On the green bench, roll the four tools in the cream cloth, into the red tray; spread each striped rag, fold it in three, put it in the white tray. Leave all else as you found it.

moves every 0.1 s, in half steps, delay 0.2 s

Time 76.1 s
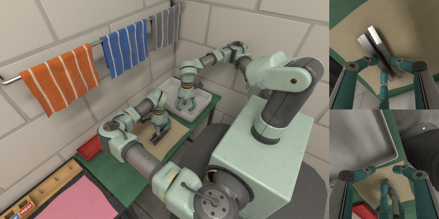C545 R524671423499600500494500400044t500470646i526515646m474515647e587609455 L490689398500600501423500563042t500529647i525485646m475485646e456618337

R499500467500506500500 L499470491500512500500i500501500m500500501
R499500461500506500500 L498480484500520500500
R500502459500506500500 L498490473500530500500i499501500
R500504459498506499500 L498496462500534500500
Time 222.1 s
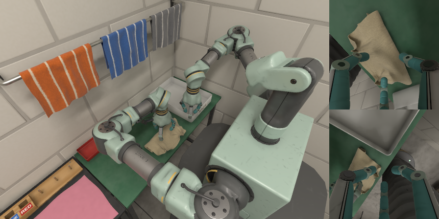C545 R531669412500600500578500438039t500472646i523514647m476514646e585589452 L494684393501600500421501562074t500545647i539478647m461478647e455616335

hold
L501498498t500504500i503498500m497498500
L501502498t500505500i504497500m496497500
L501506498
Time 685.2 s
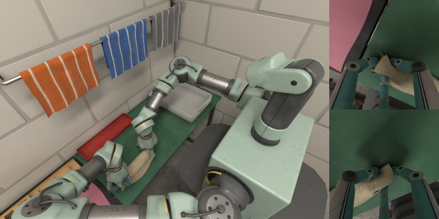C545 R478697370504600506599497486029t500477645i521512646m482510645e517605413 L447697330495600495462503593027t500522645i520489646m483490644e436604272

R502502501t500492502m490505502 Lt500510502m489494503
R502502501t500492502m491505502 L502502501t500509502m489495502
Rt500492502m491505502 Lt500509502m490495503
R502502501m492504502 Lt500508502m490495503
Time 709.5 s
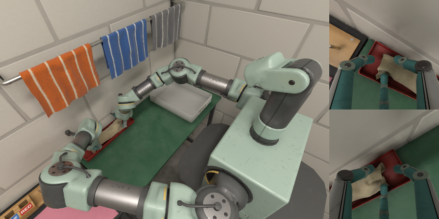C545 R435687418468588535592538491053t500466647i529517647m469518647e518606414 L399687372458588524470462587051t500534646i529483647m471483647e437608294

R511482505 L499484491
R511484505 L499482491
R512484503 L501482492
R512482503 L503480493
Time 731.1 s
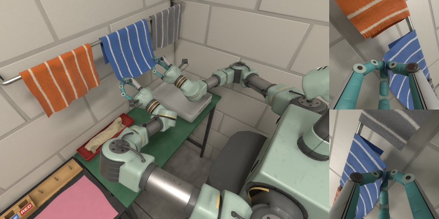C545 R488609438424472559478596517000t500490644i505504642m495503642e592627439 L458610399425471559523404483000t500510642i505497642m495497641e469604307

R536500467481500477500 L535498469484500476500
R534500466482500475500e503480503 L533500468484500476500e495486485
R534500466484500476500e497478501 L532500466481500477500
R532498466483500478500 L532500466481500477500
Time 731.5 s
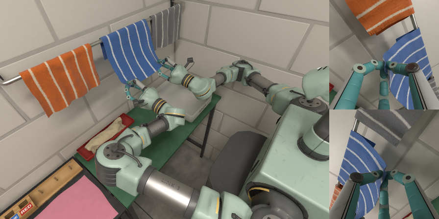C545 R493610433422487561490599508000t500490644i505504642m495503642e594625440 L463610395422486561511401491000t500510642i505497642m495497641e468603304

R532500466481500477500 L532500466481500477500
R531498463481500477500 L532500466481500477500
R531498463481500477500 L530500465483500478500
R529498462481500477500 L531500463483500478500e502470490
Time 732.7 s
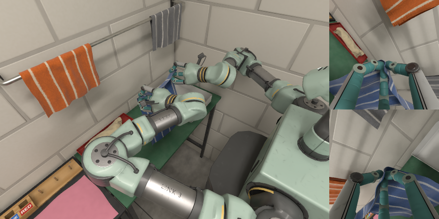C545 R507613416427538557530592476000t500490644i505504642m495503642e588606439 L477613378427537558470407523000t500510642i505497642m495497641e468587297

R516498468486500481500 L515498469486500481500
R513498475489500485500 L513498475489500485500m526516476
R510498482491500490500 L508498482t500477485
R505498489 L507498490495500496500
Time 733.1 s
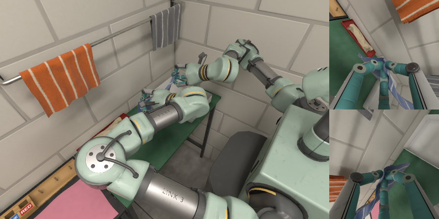C545 R510613411432551553540586469000t500490644i505504642m495503642e586597437 L479614372432550554460414531000t500510643i505497642m495497641e469582293

hold
hold
hold
hold
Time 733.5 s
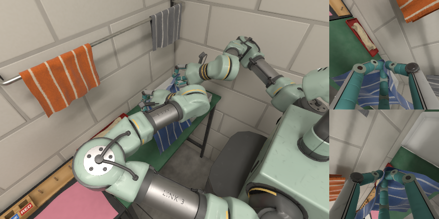C545 R510613410434554552542584466000t500490644i505504642m495503642e586595437 L480614371433553553459415533000t500510643i505497642m495497641e469580292

hold
hold
hold
hold
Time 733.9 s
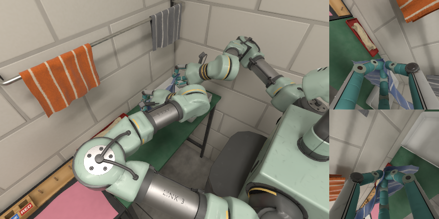C545 R510613410434554552542584466000t500490644i505504642m495503642e586595437 L480614371433553552459415533000t500510643i505497642m495497641e469580292

hold
hold
hold
hold
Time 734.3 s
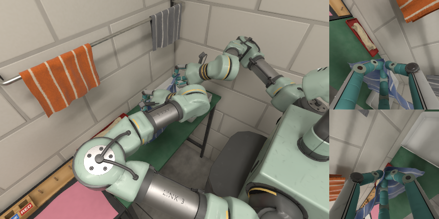C545 R510613410434554552542584466000t500490644i505504642m495503642e586595437 L480614371433553553459415533000t500510643i505497642m495497641e469580292

hold
hold
hold
hold
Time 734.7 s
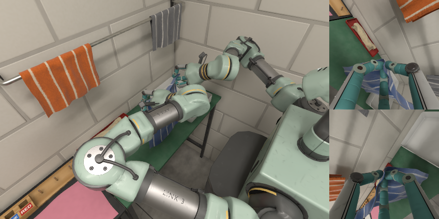C545 R510613410434554552542584466000t500490644i505504642m495503642e586595437 L480614371433553553459415533000t500510643i505497642m495497641e469580292

hold
hold
hold
hold
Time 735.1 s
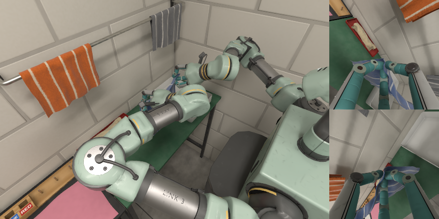C545 R510613410434554552542584466000t500490644i505504642m495503642e586595437 L480614371433553553459415533000t500510643i505497642m495497641e469580292

hold
hold
hold
hold
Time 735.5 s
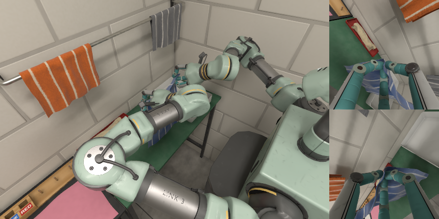C545 R510613410434554552542584466000t500490644i505504642m495503642e586595437 L480614371433553553459415533000t500510643i505497642m495497641e469580292

hold
hold
hold
hold
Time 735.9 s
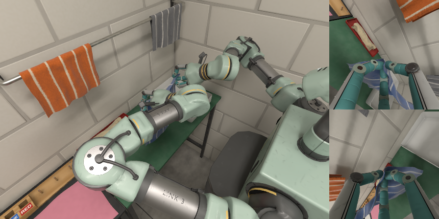C545 R510613410434554552542584466000t500490644i505504642m495503642e586595437 L480614371433553553459415533000t500510643i505497642m495497641e469580292

hold
hold
hold
hold
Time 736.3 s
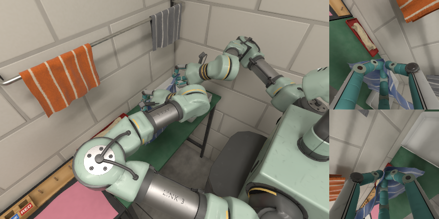C545 R510613410434554552542584466000t500490644i505504642m495503642e586595437 L480614371433553553459415533000t500510643i505497642m495497641e469580292

hold
hold
hold
hold
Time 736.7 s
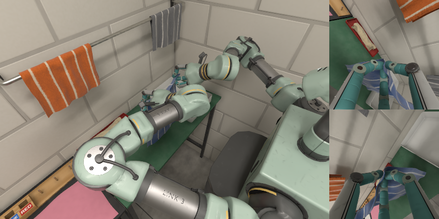C545 R510613410434554552542584466000t500490644i505504642m495503642e586595437 L480614371433553553459415533000t500510643i505497642m495497641e469580292

hold
hold
hold
hold
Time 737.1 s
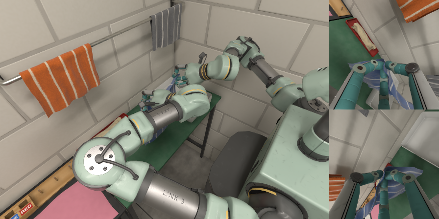C545 R510613410434554552542584466000t500490644i505504642m495503642e586595437 L480614371433553553459415533000t500510643i505497642m495497641e469580292

hold
hold
hold
hold
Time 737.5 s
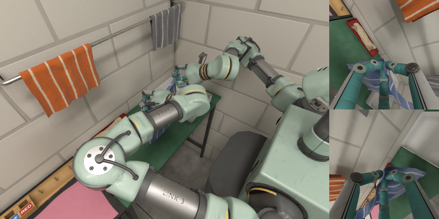C545 R510613410434554552542584466000t500490644i505504642m495503642e586595437 L480614371433553553459415533000t500510643i505497642m495497641e469580292

hold
hold
hold
hold
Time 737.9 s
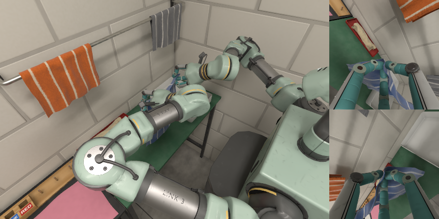C545 R510613410434554552542584466000t500490644i505504642m495503642e586595437 L480614371433553553459415533000t500510643i505497642m495497641e469580292

hold
hold
hold
hold
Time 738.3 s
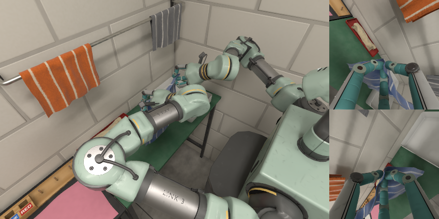C545 R510613410434554552542584466000t500490644i505504642m495503642e586595437 L480614371433553552459415533000t500510643i505497642m495497641e469580292

hold
hold
hold
hold
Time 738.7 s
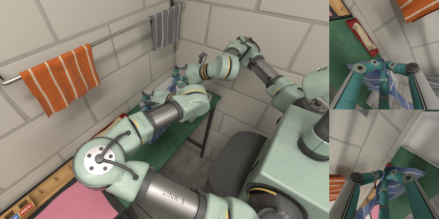C545 R510613410434554552542584466000t500490644i505504642m495503642e586595437 L480614371433553553459415533000t500510643i505497642m495497641e469580292

hold
hold
hold
hold
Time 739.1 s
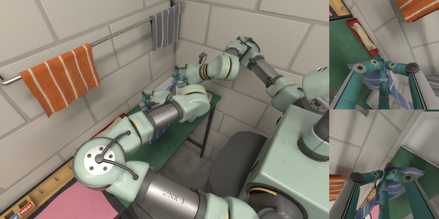C545 R510613410434554552542584466000t500490644i505504642m495503642e586595437 L480614371433553553459415533000t500510643i505497642m495497641e469580292

R504498495497502501500 L498498499500502500500
R507498494495504502500 L495498502500506500500
R512498492491508505500 L492498508498510499500
R515496489489510506500 L490496513496514500500
R519496486486512507500 L487498516496518500500
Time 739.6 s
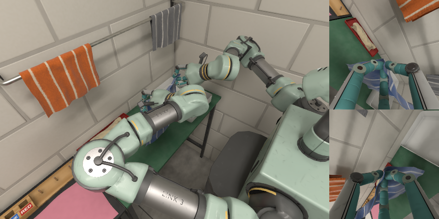C545 R511614409434554552540584463000t500490644i505504642m495503642e586594436 L479614372435553554460415534000t500510643i505497642m495497641e468583291

R520496484484514508500 L486496518495520502500
R520498484481514509500 L485498520496520500500
R520498484481514509500 L487496521495520502500
R518498484481514509500 L486498522496520500500e488552497
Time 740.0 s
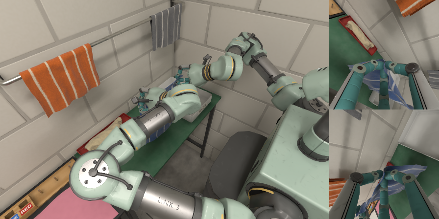C545 R514614407435556552532581451000t500490644i505504642m495503642e588589436 L476614376442555560464417542000t500509643i506497642m495497641e465590290

R518498484481514509500 L488498523495522502500
R517496481481514509500 L488498523496520500500
R517496481481516509500 L490498524495520502500
R515498480482516507500 L492496525497520503500
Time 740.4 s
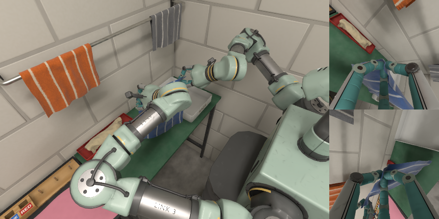C545 R517614405436558551524578441000t500490644i505504642m495503642e589585435 L474614380448556564470418548000t500509643i506497642m495497641e463597289

R515498480482516507500 L494496526497522503500
R513498479481514509500 L494496526496522500500
R511498479481514509500 L493496527496522500500
R511498479481514509500e493492495 L495498528496520500500
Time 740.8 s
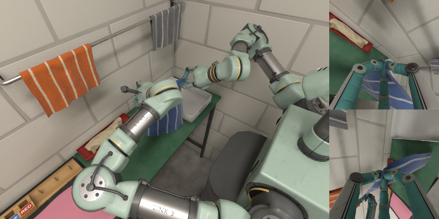C545 R519614402438560550514571431000t500490644i505504642m495503642e589580433 L473614385456558569477419554000t500509643i506497642m495497641e463602289

R509498480481514509500 L497496527497520503500
R509496480481514509500 L497496527495520502500
R507496479481514509500 L499498528495522502500
R507498477482514507500 L499498528496522500500
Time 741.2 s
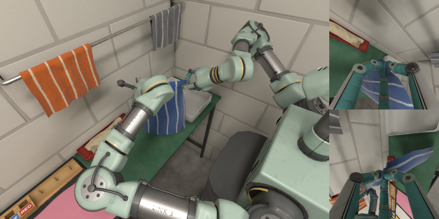C545 R520614398439562548504564423000t500490644i505504642m495502642e588577432 L472614390464560572485420558000t500509643i506497642m495497641e463605291

R505498478481516509500 L499498528496520500500
R505498478481516509500 L502496527496520500500
R502498479481514509500 L504496528495520502500
R502498479482514507500 L504496526497520503500
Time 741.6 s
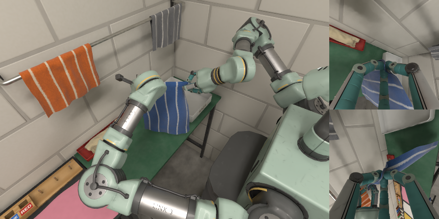C545 R521614395440565547492553416000t500490644i505504642m495502642e587573430 L472614396474562574493423563000t500509643i505497642m495497641e463606293

R501498481484512506500 L505498524497518503500
R502496486487510505500 L505498519497514501500
R501498487491508505500 L505496515497510501500
R501498492494504504500 L501496507498506499500
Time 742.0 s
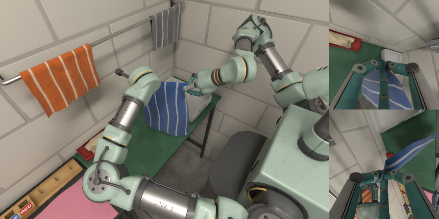C545 R521614392440567545485546412000t500490644i505504642m495502642e586571428 L473614400480564575500424565000t500509643i505497642m495497642e464607296

hold
hold
hold
hold
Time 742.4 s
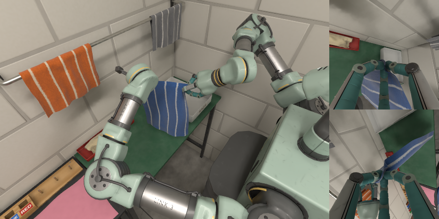C545 R521614391440567544483543411000t500490644i505504642m495502642e586570428 L473614401482564575502424566000t500509643i505497642m495497642e465607297

hold
hold
hold
B502505494
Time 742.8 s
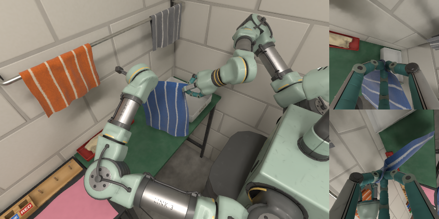C545 R521614391440567544483543411000t500490644i505504642m495502642e586571428 L473614401482564575502424565000t500509643i505497642m495497642e465607297

B505514481
B510525465
L494500493 B515536451
B520545439
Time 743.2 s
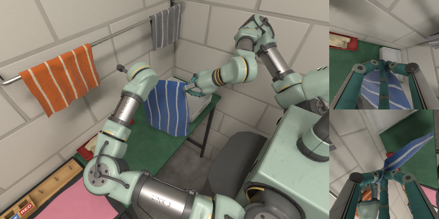C545 R522614393442567547478543412000t500490644i505504642m495502642e588571425 L474614405486564575505425565000t500509643i505497642m495497642e460607301

B523551431
B524553427
B524552427
B522549430
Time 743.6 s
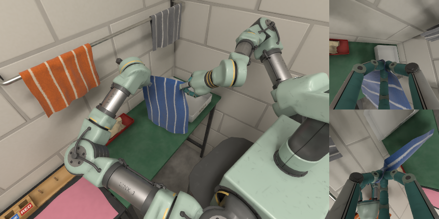C545 R518614394452567557462543418000t500490644i505504642m495502642e591571414 L474614415501564577517424563000t500509643i505497642m495497642e441608317

B520544437
B516537449
B512527463
B506516479
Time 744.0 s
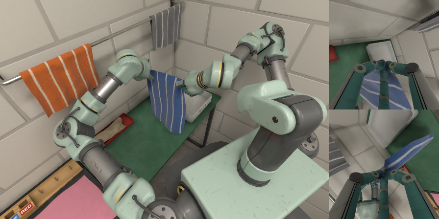C545 R517614398464567565448543426000t500490644i505504642m495502642e593571404 L478614426515564575528424559000t500509643i505497642m495497642e428607335

hold
hold
hold
hold
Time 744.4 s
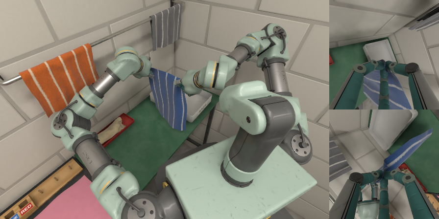C545 R518614398466567566445543428000t500490644i505504642m495502642e593570402 L479614428517564575531424558000t500509643i505497642m495497642e426607339

hold
hold
hold
hold
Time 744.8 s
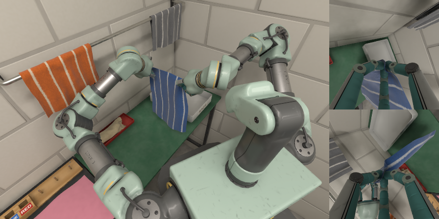C545 R518614398466567566445543428000t500490644i505504642m495502642e593571402 L479614429517564575531424558000t500509643i505497642m495497642e426607339

hold
hold
hold
hold
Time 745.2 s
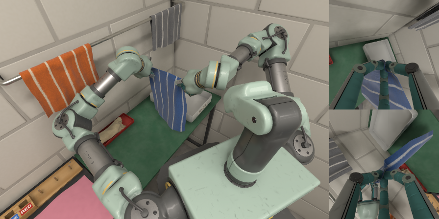C545 R518614398466567566445543428000t500490644i505504642m495502642e593570402 L479614428517564575531424558000t500509643i505497642m495497642e425607339

hold
hold
hold
hold
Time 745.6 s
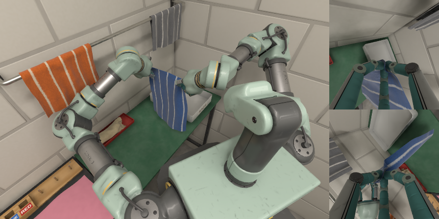C545 R518614398466567566445543428000t500490644i505504642m495502642e593571402 L479614428517564575531424558000t500509643i505497642m495497642e426607339

hold
hold
hold
hold
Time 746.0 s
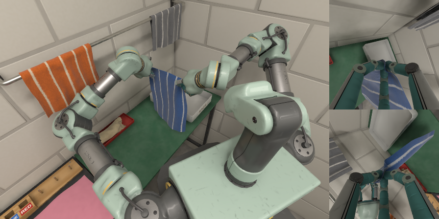C545 R518614398466567566445543428000t500490644i505504642m495502642e593571402 L479614428517564575531424558000t500509643i505497642m495497642e426607339

hold
R498504495 L498504495
R495512491498500499500 L494512493497500501500
R490524487494500498500 L489526489495500502500
R487534484493500497500 L484534487493500501500
R483540480493502497500 L480540481493500501500
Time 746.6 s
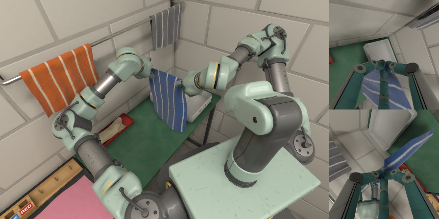C545 R517616398466568566445543428000t500490644i505504642m495502642e591571402 L478616428517565574531425559000t500509643i505497642m495497642e425608339

R480542476493502497500 L479542478492500503500
R477542473491502496500 L479542474490500502500
R476540468491500496500 L478540471490500502500
R475538466491500496500 L475538468490500502500
